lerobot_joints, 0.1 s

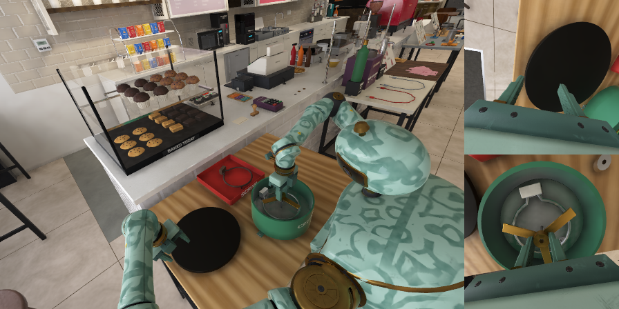R joints 132 22 -101 121 -97 92 -113, 393 -46 115, 0 0 -100, 0 -100 0, 29. L joints 100 67 -80 95 137 -104 61, 533 345 68, 0 -31 -95, 0 -95 31, 69. Torso joints 195. Base. Camera 90 442 730, 61 -52 -59, -69 -72 -8
{"right_j1.pos": 131.5, "right_j2.pos": 21.8, "right_j3.pos": -101.5, "right_j4.pos": 121.0, "right_j5.pos": -96.8, "right_j6.pos": 91.5, "right_j7.pos": -112.9, "right_grip.pos": 27, "left_j1.pos": 100.0, "left_j2.pos": 66.7, "left_j3.pos": -80.4, "left_j4.pos": 94.7, "left_j5.pos": 136.7, "left_j6.pos": -104.4, "left_j7.pos": 60.9, "left_grip.pos": 62, "t1.pos": 194.9, "forward.pos": 0.0, "left.pos": 0.0, "turn_left.pos": 0.0}

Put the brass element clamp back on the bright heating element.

{"right_j1.pos": 131.4, "right_j2.pos": 21.8, "right_j3.pos": -101.6, "right_j4.pos": 121.0, "right_j5.pos": -97.0, "right_j6.pos": 91.4, "right_j7.pos": -112.9, "right_grip.pos": 0, "left_j1.pos": 100.0, "left_j2.pos": 66.7, "left_j3.pos": -80.4, "left_j4.pos": 94.7, "left_j5.pos": 136.7, "left_j6.pos": -104.4, "left_j7.pos": 60.9, "left_grip.pos": 62, "t1.pos": 194.9, "forward.pos": 0.1, "left.pos": 0.1, "turn_left.pos": 0.0}
